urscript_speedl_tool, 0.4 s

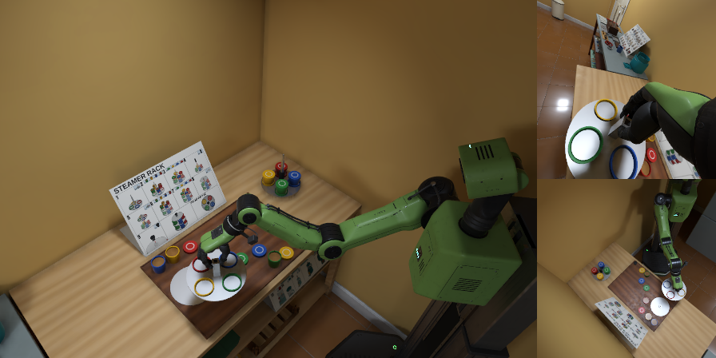R -118 982 663, 1 100 -5, -98 0 -20, 16, tips 15 31 124, 23 62 125, 6 62 125, -10 43 56. Base. Camera 1259, 3 69 73, 100 -4 0

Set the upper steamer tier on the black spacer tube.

speedl(in_tool([0.000, 0.000, 0.000, 0.00, 0.00, 0.00]), a=5)
rq_move(252)
set_thumb([0.000, 0.000, 0.000])
set_index([0.000, 0.000, 0.000])
set_middle([0.000, 0.000, 0.000])
set_ring([0.000, 0.000, 0.000])
set_base([0.014, 0.000, -0.050])
